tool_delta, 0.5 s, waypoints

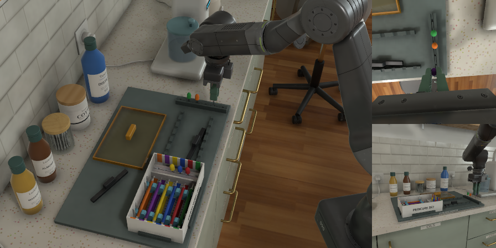R 84 930 1065, 0 100 0, 26 0 96, 10. Base. Camera 1007, 0 70 71, 100 0 0

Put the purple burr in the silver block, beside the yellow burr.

R520418441500500500490
